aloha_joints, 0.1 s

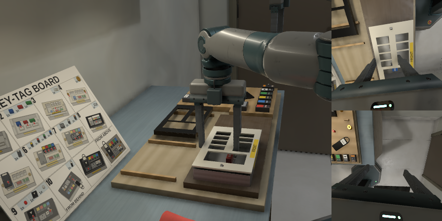R joints 100 62 -80 122 -75 104 -118, 476 -330 216, 0 0 -100, 0 -100 0, 128. L joints 90 78 -91 119 -91 89 139, 469 455 75, 0 1 -100, -99 -13 0, 77. Torso joints 628. Base. Camera 210 1177 469, 46 -81 -36, -88 -46 -7
[1.571, 1.357, -1.595, 2.079, -1.586, 1.555, 2.419, 0.61, 1.751, 1.085, -1.394, 2.134, -1.316, 1.807, -2.055, 1.00, 0.628, 0.000, 0.000, 0.000]

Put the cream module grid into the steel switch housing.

[1.561, 1.357, -1.599, 2.079, -1.595, 1.544, 2.419, 0.50, 1.751, 1.086, -1.394, 2.134, -1.316, 1.807, -2.055, 1.00, 0.628, 0.000, 0.000, 0.000]
